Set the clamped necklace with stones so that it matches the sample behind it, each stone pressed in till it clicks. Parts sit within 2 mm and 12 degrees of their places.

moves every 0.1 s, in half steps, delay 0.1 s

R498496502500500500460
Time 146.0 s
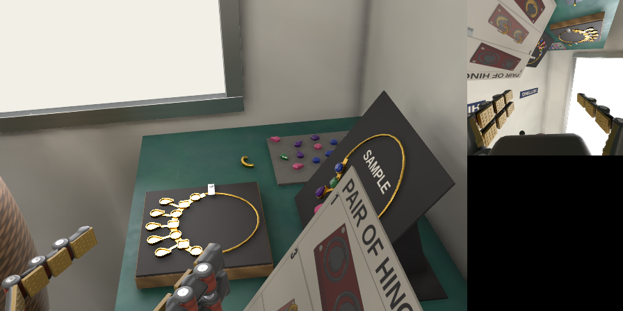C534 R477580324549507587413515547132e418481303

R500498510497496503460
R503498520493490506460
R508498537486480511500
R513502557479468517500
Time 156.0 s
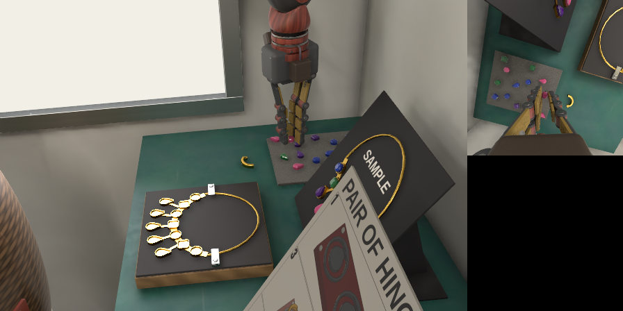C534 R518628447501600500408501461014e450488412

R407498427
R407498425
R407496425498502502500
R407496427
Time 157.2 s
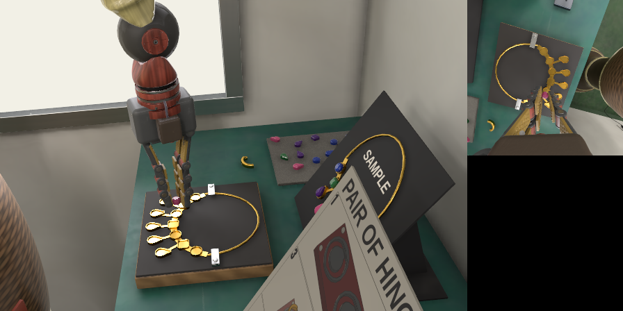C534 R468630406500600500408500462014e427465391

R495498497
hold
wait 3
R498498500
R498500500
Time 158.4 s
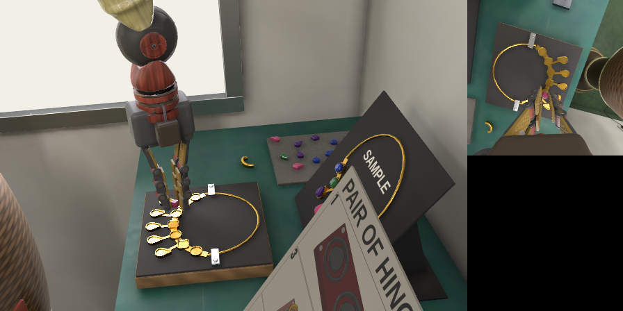C534 R468631406500600500408500462014e428466391

R496514501
R498510500
R500508498
R498506498
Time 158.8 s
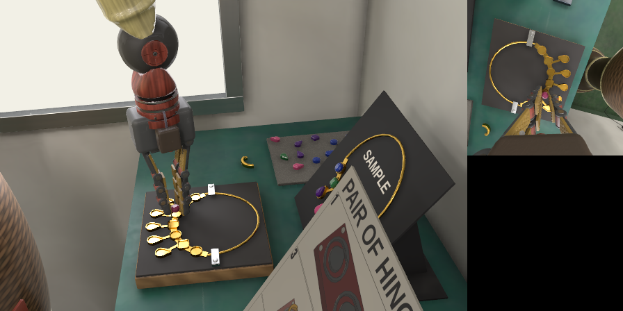C534 R467634407500600500408500462014e430468392

R498502498
R498500498
hold
hold
R498498498500500500506
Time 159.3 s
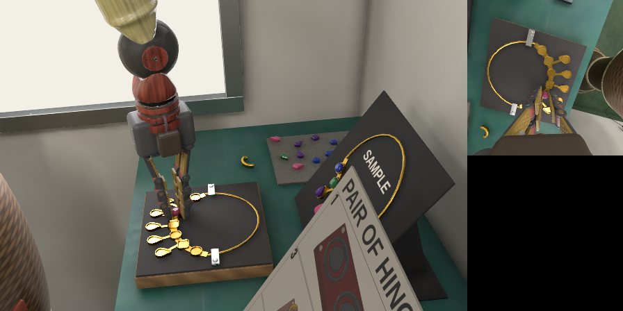C534 R468635406500600500408500462014e431469393

hold
R498496498
hold
hold
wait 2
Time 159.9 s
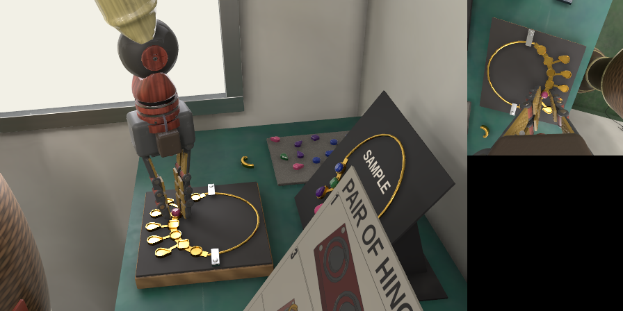C534 R467635406500600500408500462020e431468393

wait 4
R498496500
R498490500
R500480500
R500480500
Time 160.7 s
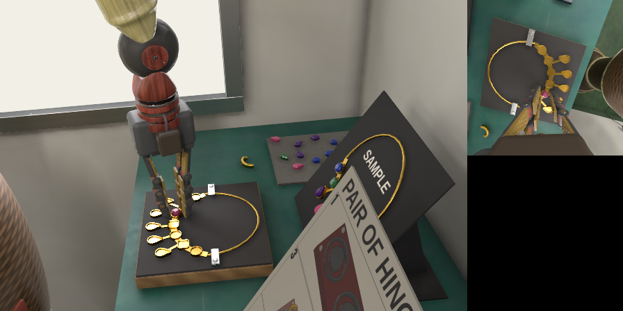C534 R468634407500600500408500462020e430468393

hold
R498496498
R498496498500500500480
R498496498
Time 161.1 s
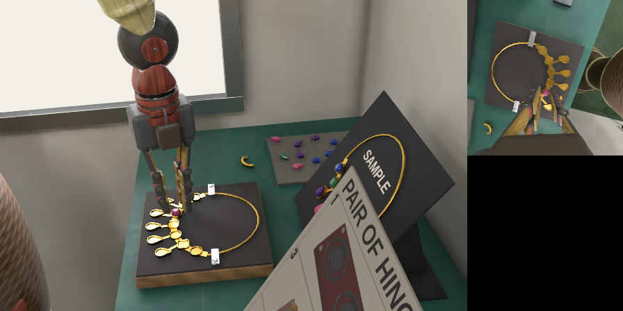C534 R468632407500600500408500462020e429467392

hold
R498498498
hold
hold
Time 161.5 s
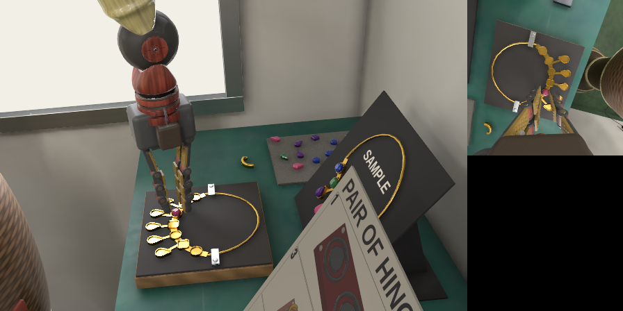C534 R468632407500600500408500462016e429467392

hold
hold
hold
R500502500
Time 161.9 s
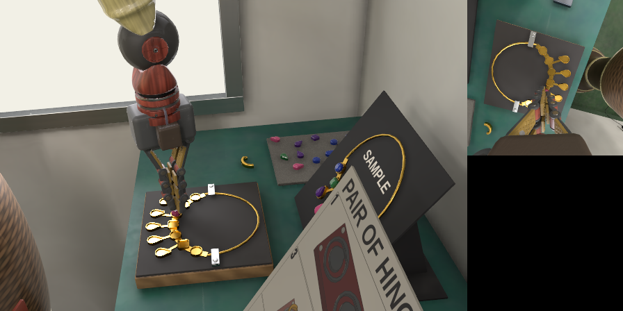C534 R468632407500600500408500462000e429467392

R500508500
R500512500
R498510498
R498510498
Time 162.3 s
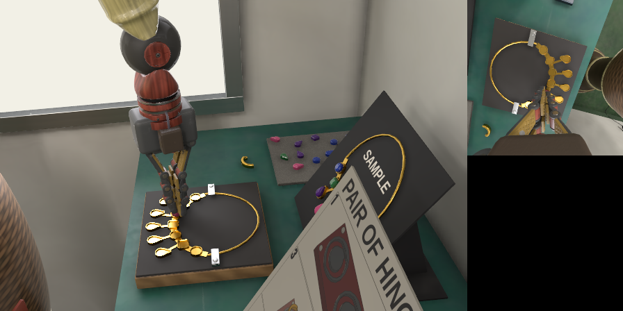C534 R468634407500600500408500462000e430468393

R496512499
R496514499
hold
hold
R496498499500500500516
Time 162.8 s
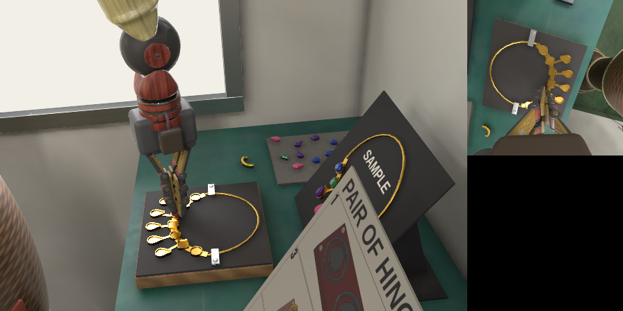C534 R468634407500600500408500462000e431469393

R500484502
R521472520502502500500
R542466540502506500500
R566476557500510500500
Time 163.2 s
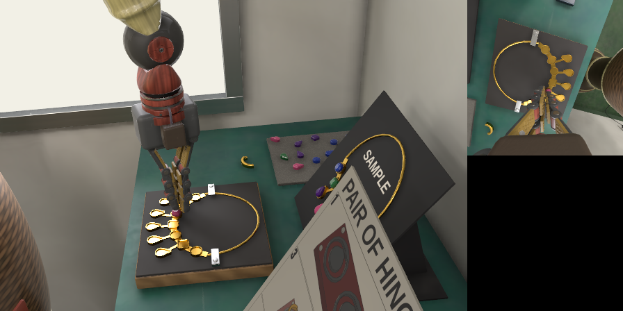C534 R470632409500600500407500462004e429467393

R587488568500512498500
R598496568500512500500
R601496563500512500500
R603494556502510498500
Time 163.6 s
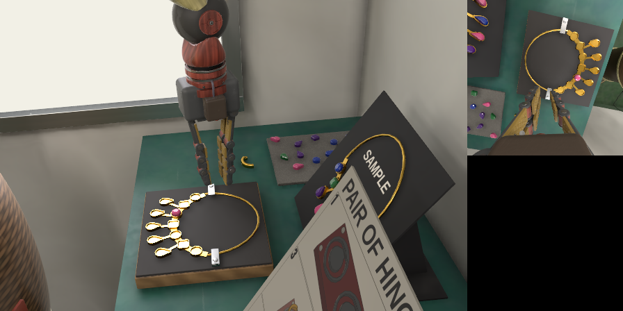C534 R488629422499600499405499470022e436472399

R606494550502510498500
R610496542502512498500
R613496536502512498500
R615496529500512498500
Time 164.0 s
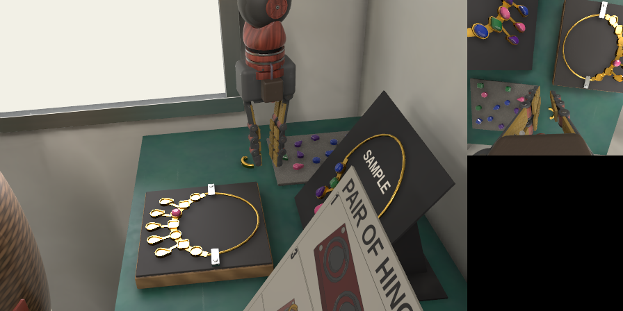C534 R512629434499600499403499478022e447482405

R616496523498512498500
R616498514497512497500
R612500507497510497500
R595504501497508497500
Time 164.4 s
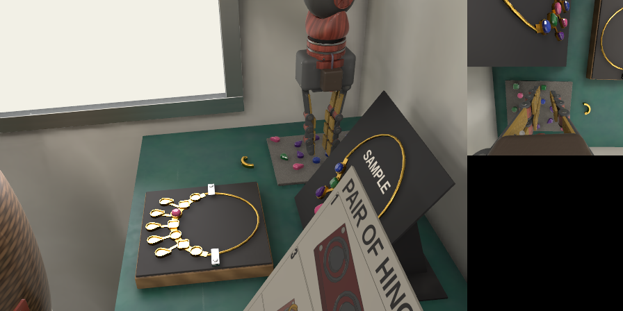C534 R537629439499600498401498487022e459497408

R574512500499508496500
R543514498
R518514498
R503506497
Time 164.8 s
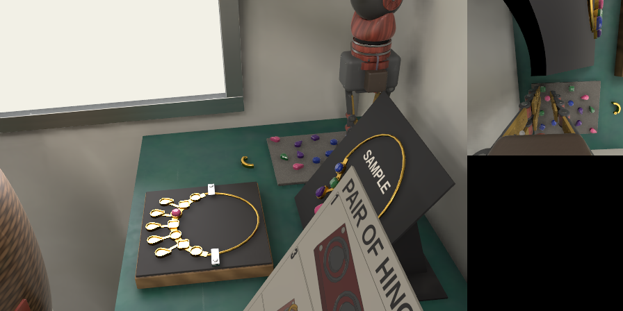C534 R554632439499600496400499492022e468511408

hold
hold
hold
R496512499496504499500
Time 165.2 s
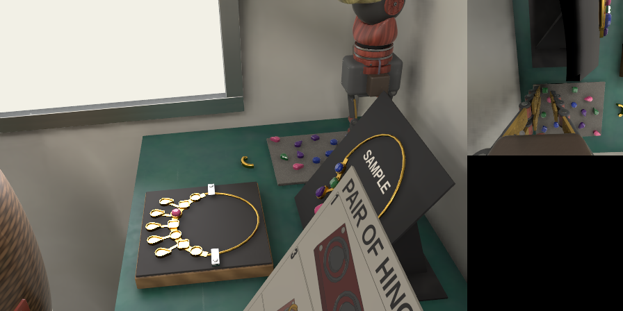C534 R555633439500600496400500492022e468512408

R496528499494508499500
R496534499494506499500
R498524498
R498514498
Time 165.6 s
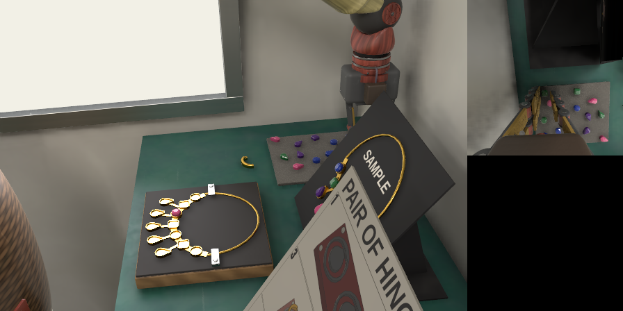C534 R555639439500600493400500496022e469517410

R495506497502500500489
hold
hold
hold
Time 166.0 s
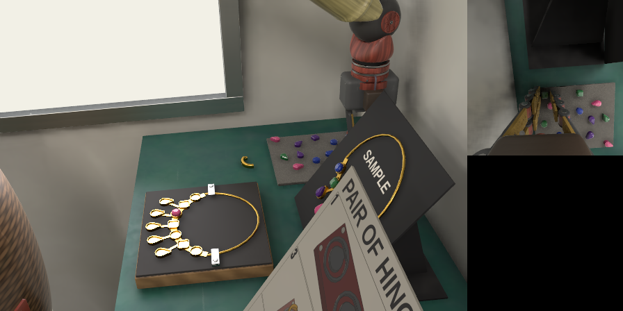C534 R555641439500600493400500496022e470518410

R498496500
hold
hold
R498496498500500498496
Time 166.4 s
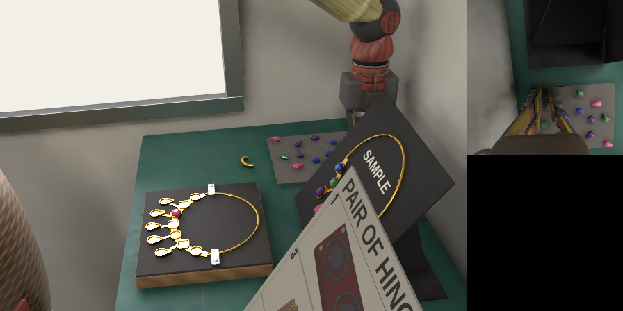C534 R555641439500600493400500496015e470518410

hold
hold
hold
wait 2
R498482498
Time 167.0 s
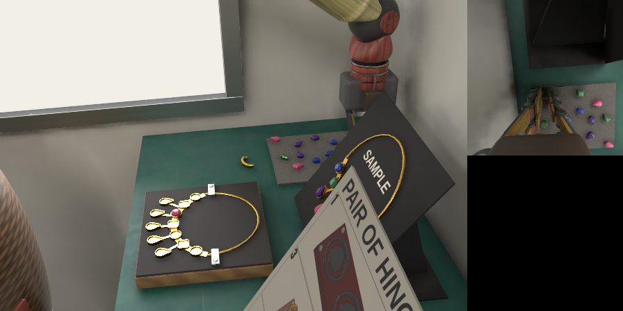C534 R555641439501600493400500496015e469518410

R494466499
R480444501
R455436502
R423446503502498502500
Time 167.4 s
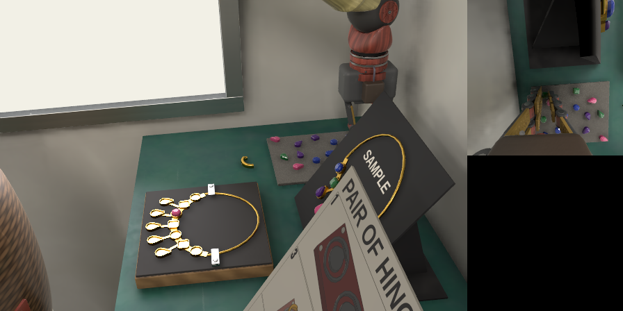C534 R553636439501600493400501496015e467512410

R393470500505498503500
R382488494509500502500
R381494490509500502500
R381496482507498503500
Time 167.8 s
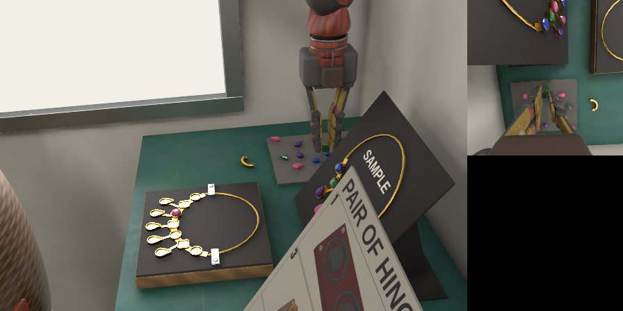C534 R533628440502600497400501495015e456494408

R381496474
R383496465
R386498460
R389498454
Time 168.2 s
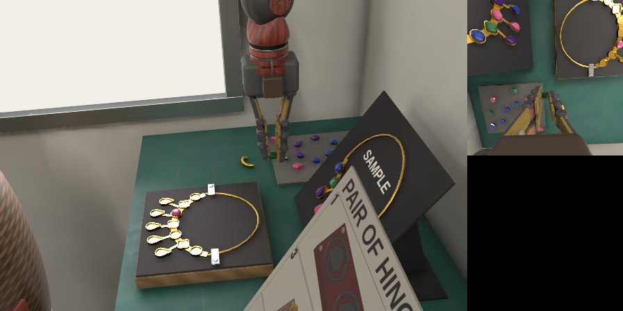C534 R508628435501600500400501494015e444480405

R391498445498498502500
R395496438
R401496436
R419500441
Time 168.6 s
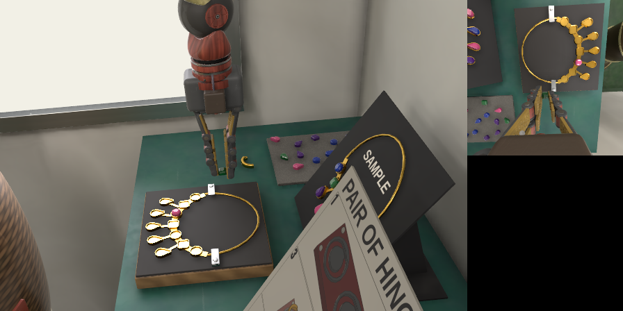C534 R485628424501600500400501493015e433471399

R437504451
R462506468
R478508483
R490504492
